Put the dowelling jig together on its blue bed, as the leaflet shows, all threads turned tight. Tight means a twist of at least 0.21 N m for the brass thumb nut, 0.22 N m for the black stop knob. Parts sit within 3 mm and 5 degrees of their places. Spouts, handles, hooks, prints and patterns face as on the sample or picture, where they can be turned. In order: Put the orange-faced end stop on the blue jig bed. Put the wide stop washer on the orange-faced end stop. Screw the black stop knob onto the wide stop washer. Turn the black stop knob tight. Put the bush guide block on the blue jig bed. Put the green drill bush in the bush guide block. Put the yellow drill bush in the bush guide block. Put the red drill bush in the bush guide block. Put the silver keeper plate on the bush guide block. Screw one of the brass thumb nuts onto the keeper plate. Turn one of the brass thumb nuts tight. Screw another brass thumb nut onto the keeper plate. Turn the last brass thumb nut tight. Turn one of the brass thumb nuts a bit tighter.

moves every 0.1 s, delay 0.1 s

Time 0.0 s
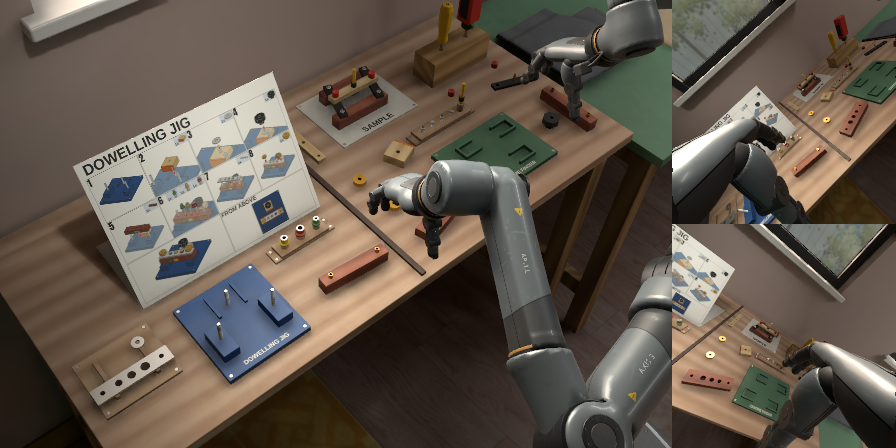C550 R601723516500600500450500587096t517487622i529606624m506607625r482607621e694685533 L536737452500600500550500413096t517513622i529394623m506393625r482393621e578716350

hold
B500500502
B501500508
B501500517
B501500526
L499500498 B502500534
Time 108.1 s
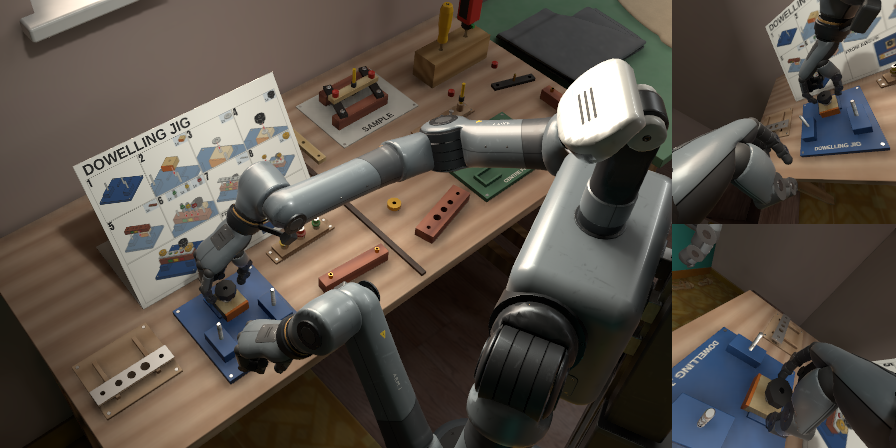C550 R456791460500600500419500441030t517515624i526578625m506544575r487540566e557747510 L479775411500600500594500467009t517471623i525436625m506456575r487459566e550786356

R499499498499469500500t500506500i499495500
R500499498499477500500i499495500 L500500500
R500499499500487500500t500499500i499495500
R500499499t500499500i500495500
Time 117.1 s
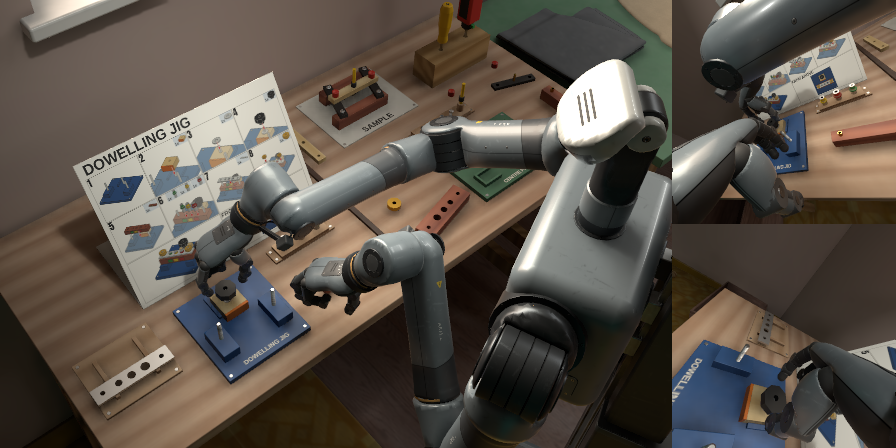C550 R456785461500600499406500467032t517512623i526578625m506543569r487541562e558747511 L506776445500600500591500458058t517488623i527414625m506414624r487459566e552788374

R518454534500502500500r500500503 L538501548500504499500m500502500
R519452538500502500500r500500502 L538502547500505499500r500500501e500496532
R519452539500502499500 L539501548500505500500e486492529
R519452538500502499500 L538501548501504500500e471487529
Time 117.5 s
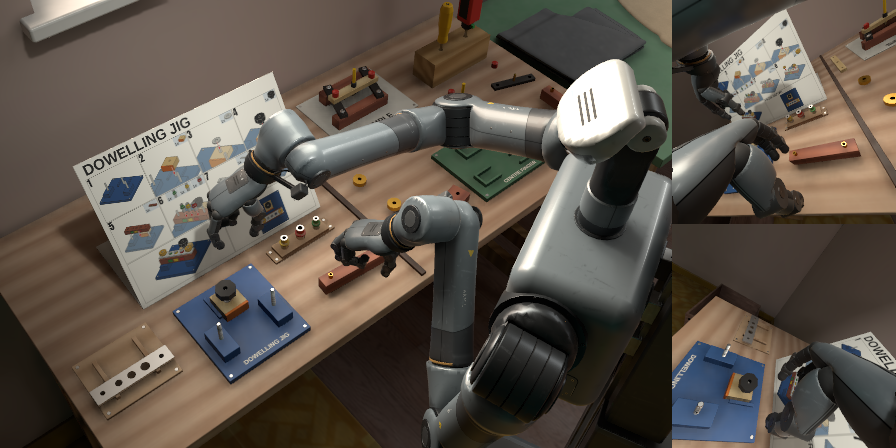C550 R463765474499600499405499469030t517514623i526578625m506543574r487540566e563741522 L522777466500600500588500453056t517489623i527416625m506416624r487460566e553787388

R519451538500502499500m500500501 L537501547501504499500e466482532
R519451539500502499500 L537502547500504499500e468477537
R519451539 L538501547500504499500e472472540
R519454537500502500500 L538501548501504499500e477468542
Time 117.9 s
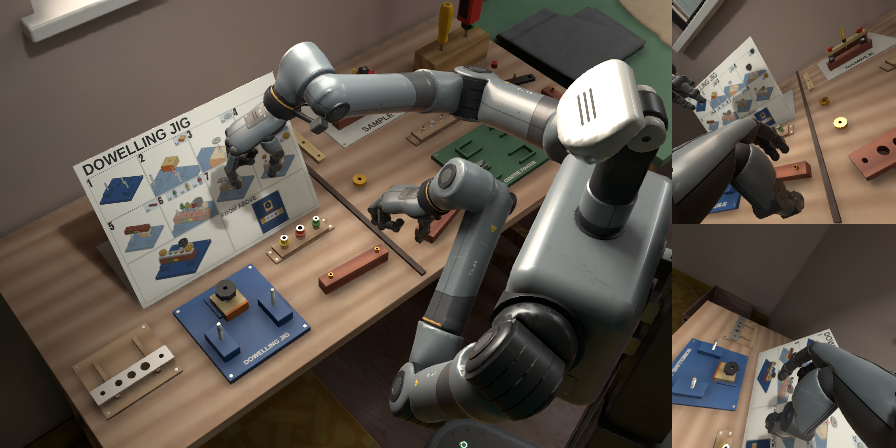C550 R471744491500600499404500473030t517514623i526578625m506543575r487540567e569733531 L539778487499600499585500448056t517489623i527416625m506417624r487460567e540780403

R517458533 L538502547501505499500e483465542
R514468526501501499500 L536506544501504499500e490464539
R510480519501501499500 L532511540501504499500e495466534
R505495511 L523521529e496474523
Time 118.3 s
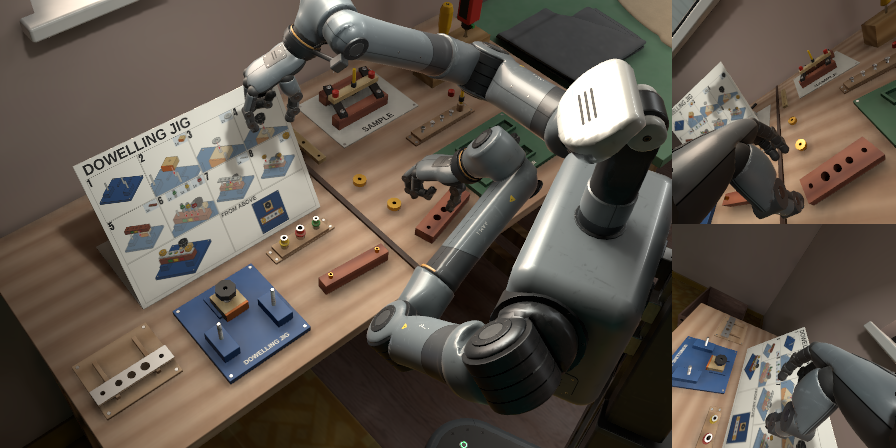C550 R479726506500600500403500475030t517514623i526578625m506543575r487540567e574725536 L555779507499600499582501443056t517489623i527416625m506417624r487460567e532765421

R502506505 L514528519e494482513
R500507501 L506525509501501499500e492487506
L502517503e491491502
L500509500e494495500
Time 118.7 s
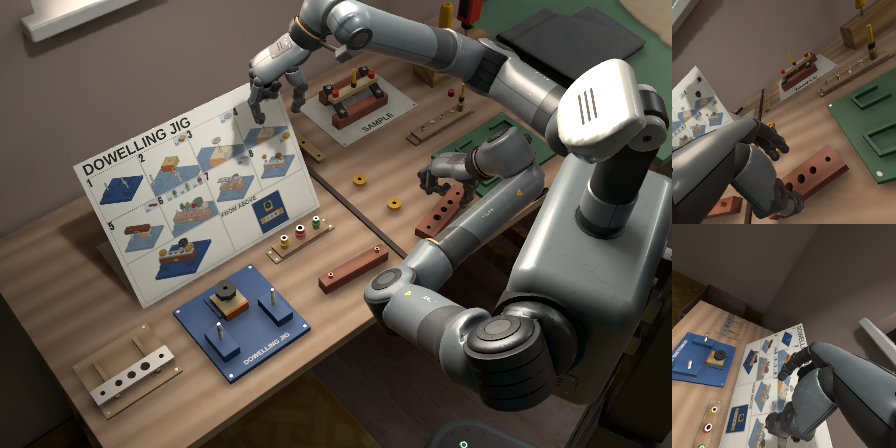C550 R480726509500600500403500475030t517514623i526578625m506543575r487540567e576725537 L562790517499600500580501441056t517489623i527416625m506417624r487460567e531755429

L500503499500500499500e497499500
hold
hold
hold
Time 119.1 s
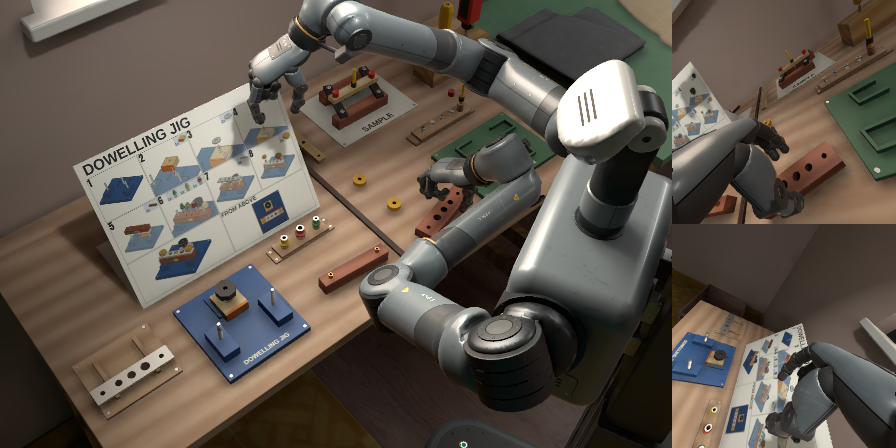C550 R480727509500600500403500475030t517514623i526578625m506543575r487540567e576725537 L562792516500600500580500440056t517489623i527416625m506417624r487460567e529754429

L500499500
hold
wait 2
L499505500
L498510500e496496500
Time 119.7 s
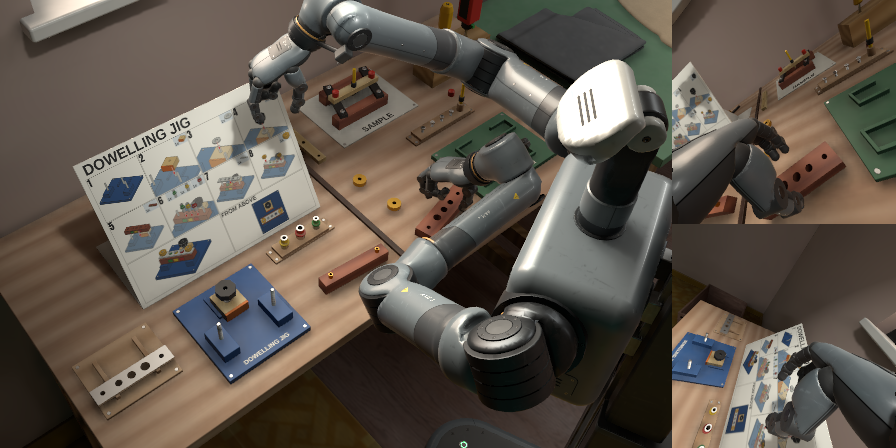C550 R480726509500600500403500475030t517514623i526578625m506543575r487540567e576725537 L562792517500600500580500440056t517489623i527416625m506417624r487460567e529754429

L497515500500499500500e493492501
L497518500t500498500i500503500m500503500e493491502
L498516500t500496500i500502500m500502500r500500499e495493502
L500512500t500491500i500504500m500504500r500500497e497494502
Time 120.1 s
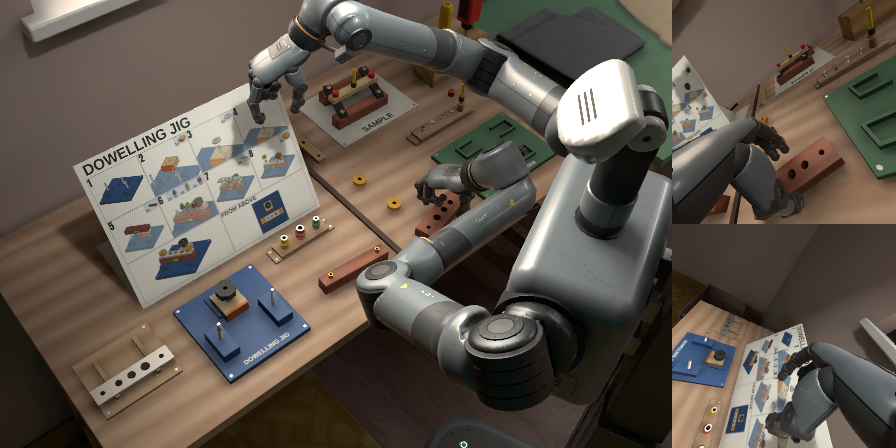C550 R480726509500600500403500475030t517514623i526578625m506543575r487540567e576725537 L561798517500600500581500441055t517489623i527417625m506417624r487460567e527752429

L501507500t500496500i500504500m500504500r500501500e497494502
Lt500496500i500505500m500505500r500500501e497494502
Lt500497500i500505500m500505500
L500500500i500505500m500505500
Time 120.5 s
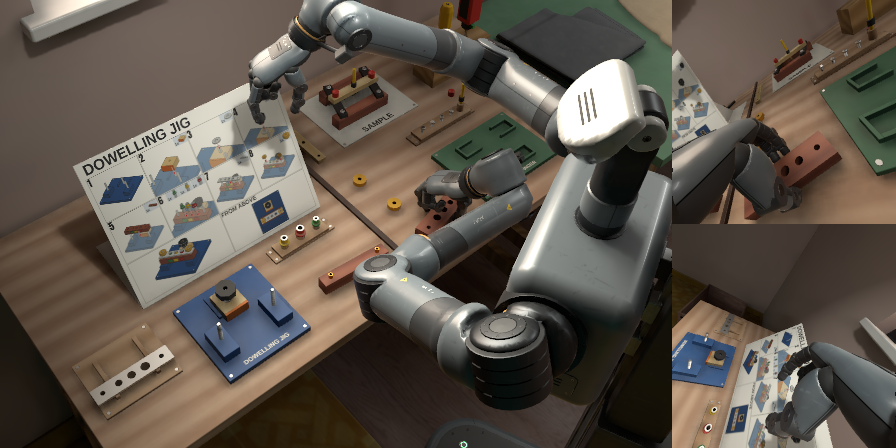C550 R480726509500600500403500475030t517514623i526578625m506543575r487540567e576725537 L561801517500600500581500441045t517483624i526422625m506422624r487460566e526749430

Lt500496500i500505500m500505500
Lt500501500i500502500m500499500
Lt500493499i500503499m500503499r500500499
Lt501485497i500506499m500506498r500500497
Lt501480495i499509498m500509497
Lt502481496r500500497
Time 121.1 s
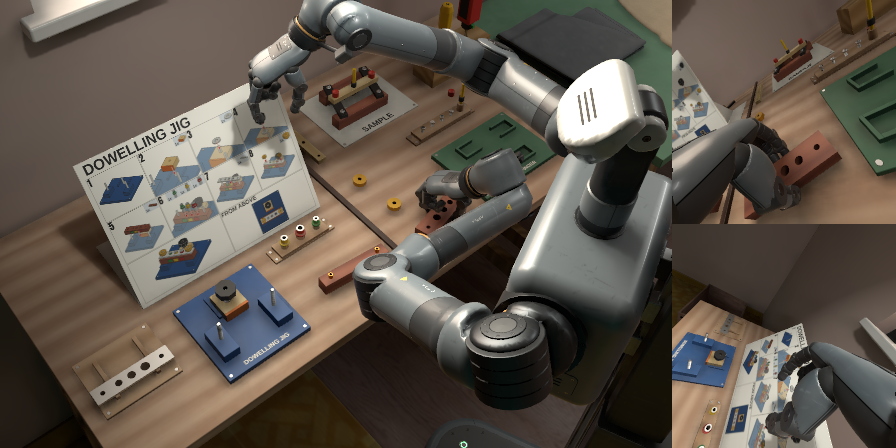C550 R480726509500600500403500475030t517514623i526578625m506543575r487540567e576725537 L561801517500600500581500441038t517481623i526426624m506426624r487460566e526749430

L500499500t502481496i499511498m500510497r500500497
L500493499r500500497e495491503
L499485499500501500500r500500497e490481505
L494475496500506500500e480471502
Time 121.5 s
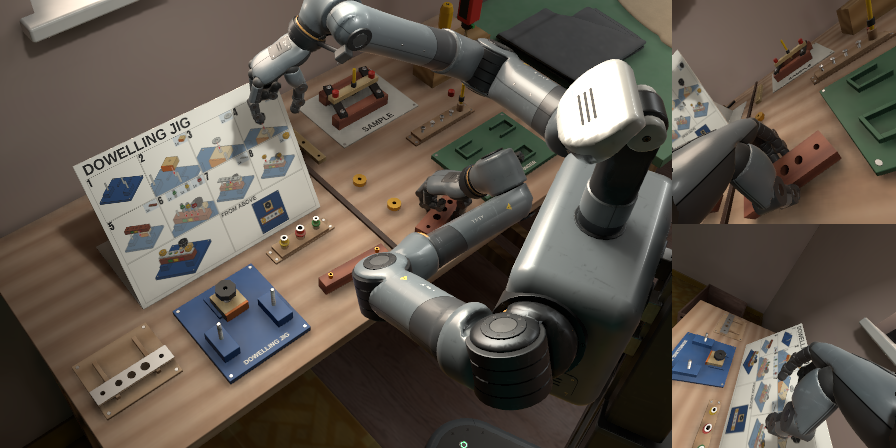C550 R480727509500600500403500475030t517514623i526578625m506543575r487540567e576725537 L561800517500600500581500441037t517480623i526427624m506426624r487459562e525748431

L489468491500511500500i499510498r500499497
L481472485500519500500
L474481481500526500500
L471489479500529500500r500499498
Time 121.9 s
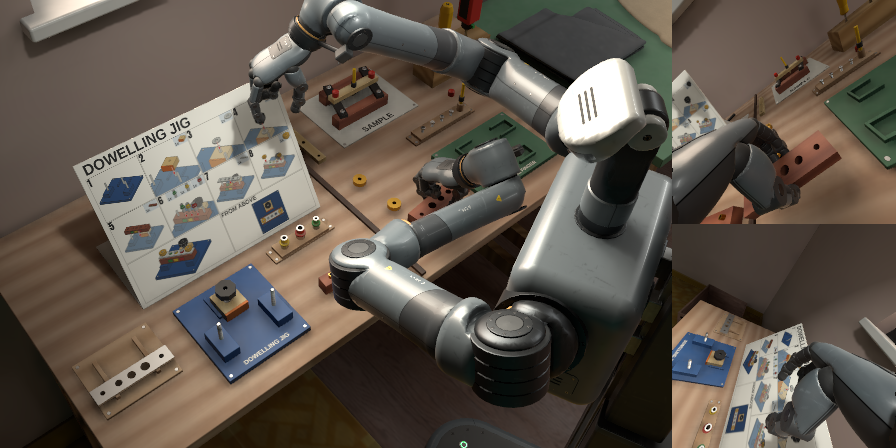C550 R480726509500600500403500475030t517514623i526578625m506543575r487540567e576725537 L557789513500600500570500428037t517480623i526427624m506426624r487459558e513738427

L471493479499529500500
L471495479499529500500
L472496479500529500500e473482455
L472496479500529500500e478478457
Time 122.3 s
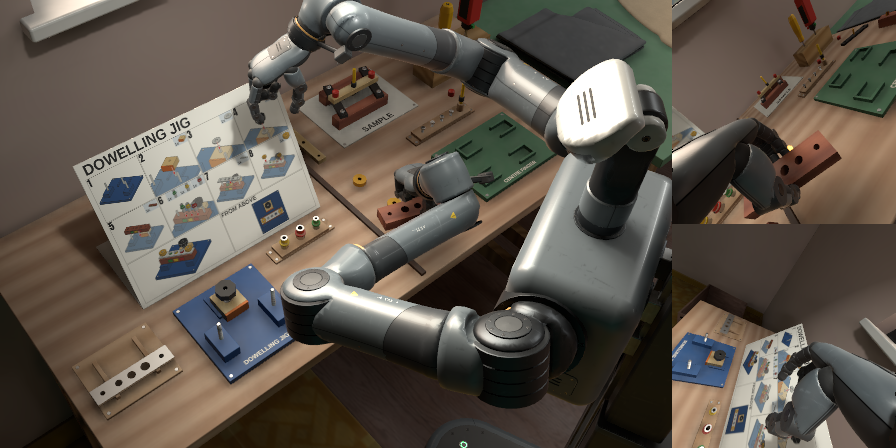C550 R480726509500600500403500475030t517514623i526578625m506543575r487540567e576725537 L544785504500600500532500405037t517480623i526427624m506426624r486458556e497732408

L471496478499529500500e483474461
L471496478499529500500e487470465
L472496479499529499500
L471495480499529499500
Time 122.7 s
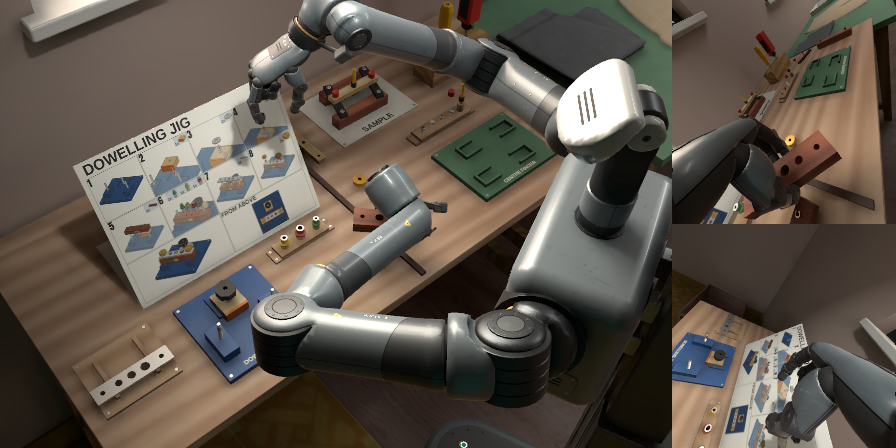C550 R480726509500600500403500475030t517514623i526578625m506543575r487540567e576725537 L532784494499600500488500401037t517480623i526427624m506426624r486458556e489721390

L470496479499529500500
L471496479499529500500
L472495479499529500500
L472495479499529500500
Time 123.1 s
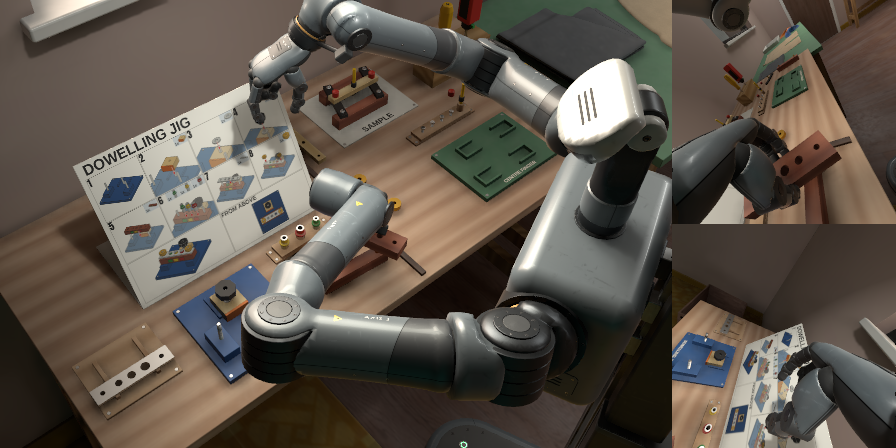C550 R480726509500600500403500475030t517514623i526578625m506543575r487540567e576725537 L519782485499600500448500415037t517480623i526427624m506426624r486458556e488709381

L472495479499530499500
L473495479499530499500
L473496479499530500500
L472496478498530500500
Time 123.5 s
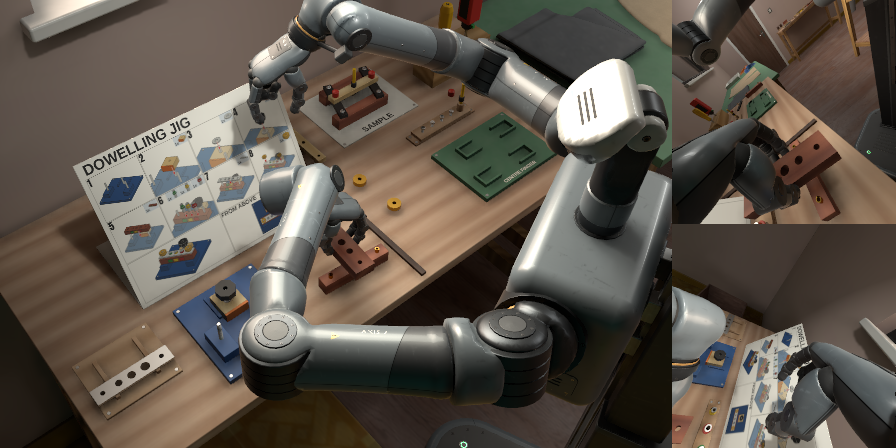C550 R480726509500600500403500475030t517514623i526578625m506543575r487540567e576725537 L507779476500600502416500445037t517480623i526427624m506426624r486458556e487714379

L472496478498530500500
L472496479498530500500e501501514
L472496478498530500500e501498515
L472496478498530500500e501492515
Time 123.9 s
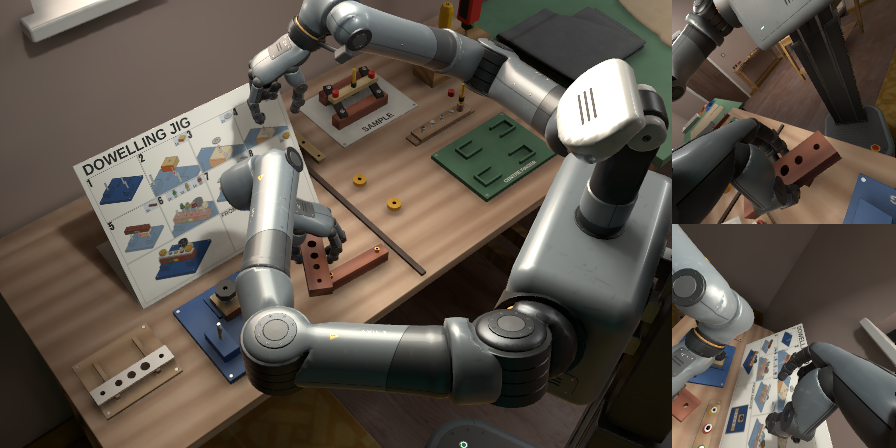C550 R480726509500600500403500475030t517514623i526578625m506543575r487540567e576725537 L494778466500600501401500486037t517480623i526427624m506426624r486458556e488716382

L472496478498530500500e501492514
L472495479498530500500e501495513
L472496479498530501500e501497511
L472496478498530501500e503487510
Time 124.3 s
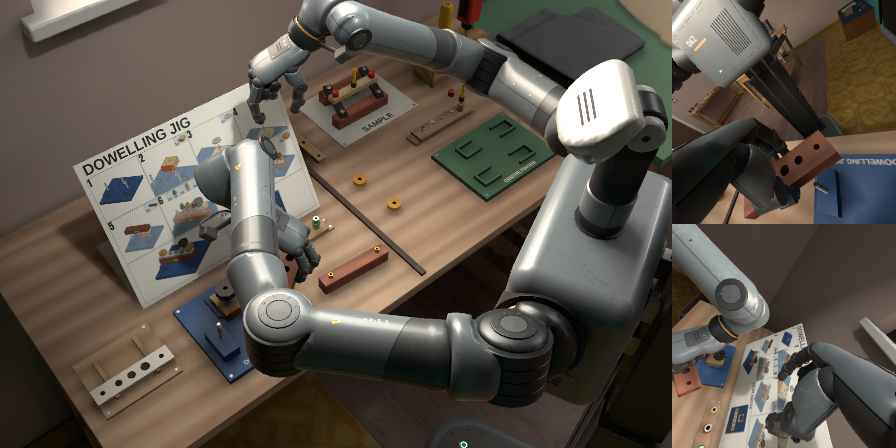C550 R480727509500600500403500475030t517514623i526578625m506543575r487540567e576725537 L482776457500600501405500530037t517480623i526427624m506426624r486458556e488713387

L473496479498529500500e503478510
L475499481499526500500e503476509
L479503484499523501500e502485506
L486508489498515501500
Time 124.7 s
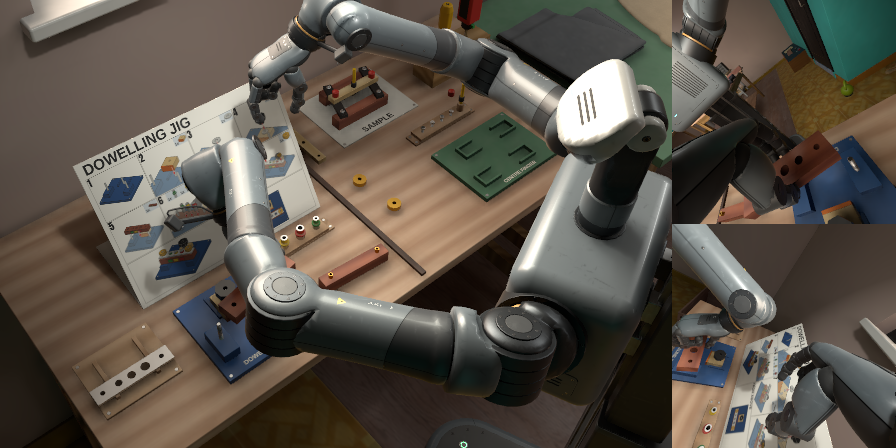C550 R480726509500600500403500475030t517514623i526578625m506543575r487540567e576725537 L470775448501600501426500567037t517480623i526427624m506426624r486458556e489706391

L494511495
L498508498499502501500
L500503500500501501500
L501500500
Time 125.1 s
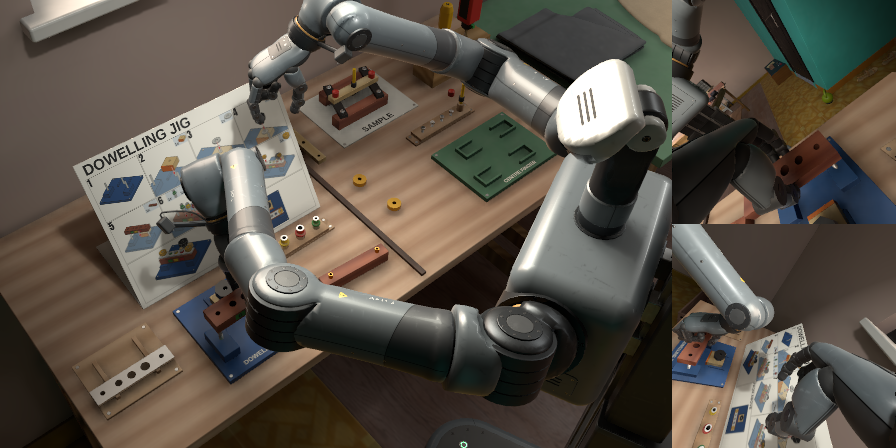C550 R480727509500600500403500475030t517514623i526578625m506543575r487540567e576725537 L466779445500600500436500577037t517480623i526427624m506426624r486458556e489706392

hold
hold
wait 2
L500500500
L499502500
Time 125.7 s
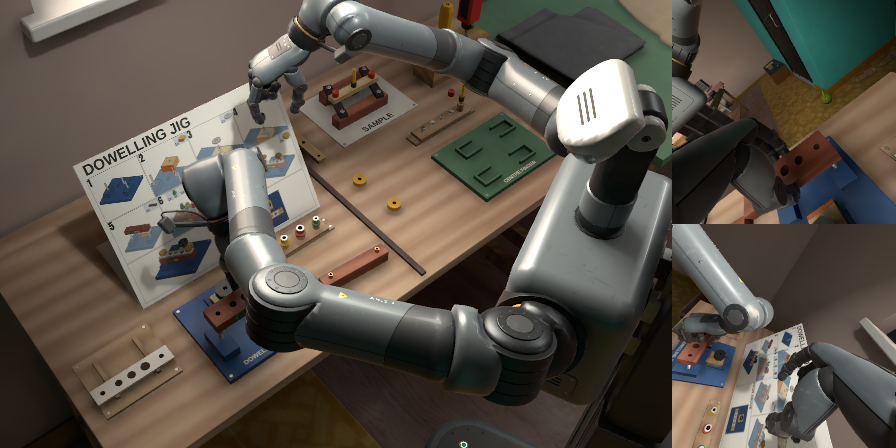C550 R480726509500600500403500475030t517514623i526578625m506543575r487540567e576725537 L466779445500600500436500577037t517480623i526427624m506426624r486458556e489706391

L498503499
L499504499499499500500
L500505500
L500506500
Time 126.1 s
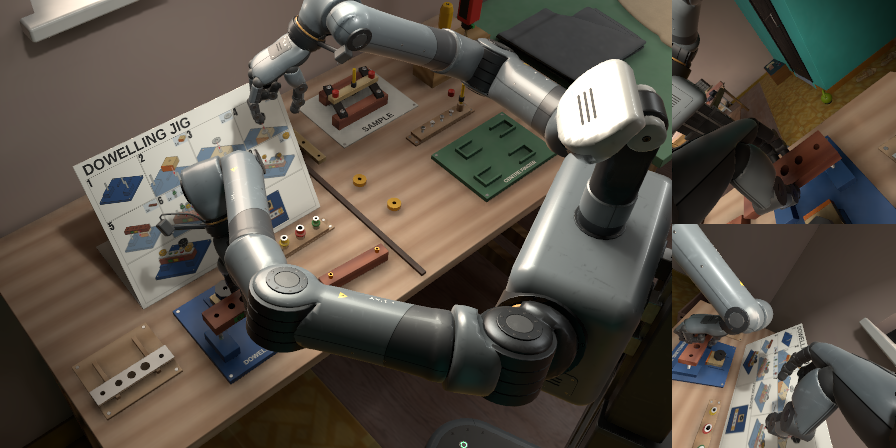C550 R480726509500600500403500475030t517514623i526578625m506543575r487540567e576725537 L466780445500600499435500576037t517480623i526427624m506426624r486458556e489707392

L500505500
L500505500
L500504500
L500504500
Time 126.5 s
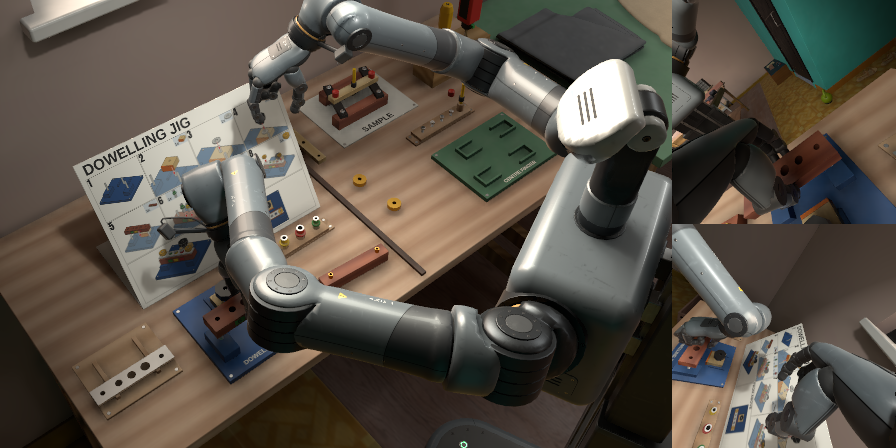C550 R480726509500600500403500475030t517514623i526578625m506543575r487540567e576725537 L466783445500600499435501576037t517480623i526427624m506426624r486458556e489709393

L500505500
L501505500
L501505500t503481496m500510498r500499500
L500505500
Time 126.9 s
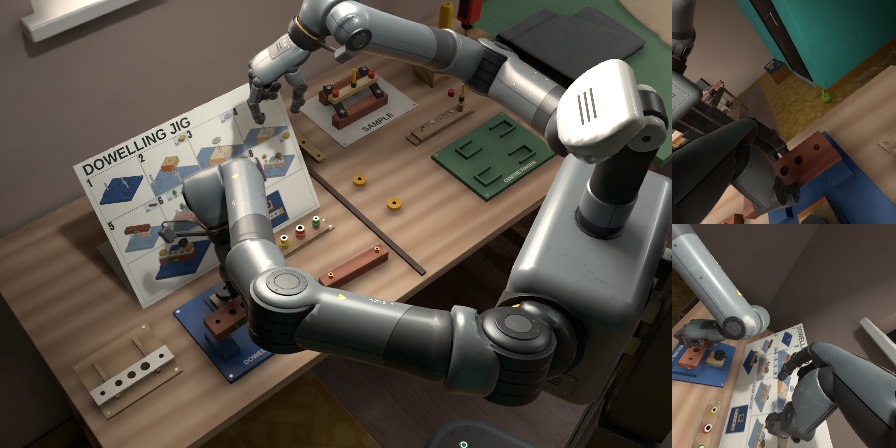C550 R480726509500600500403500475030t517514623i526578625m506543575r487540567e576725537 L466785445500600499435500576037t517480623i526427624m506426624r486458556e489710393

L500505499
L500505500
L500505500
L500505500
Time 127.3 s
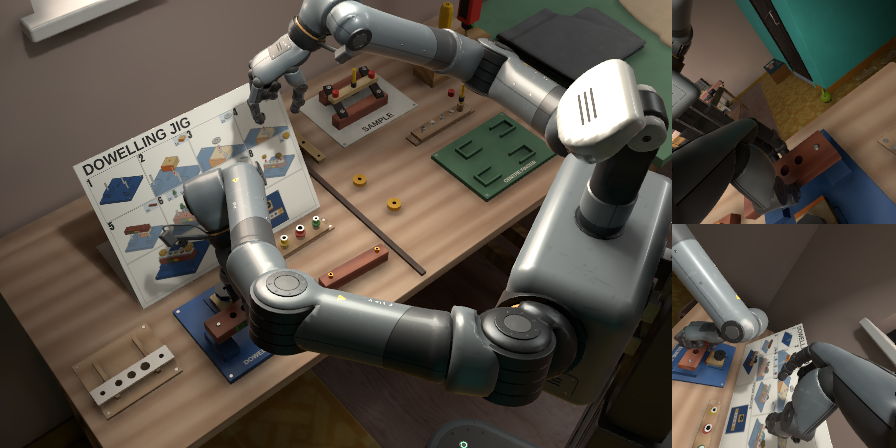C550 R480726509500600500403500475030t517514623i526578625m506543575r487540567e576725537 L466787445500600499435501576037t517480623i526427624m506427625r486457556e489711393

L500505500
L500505500
L500505500
L500505500
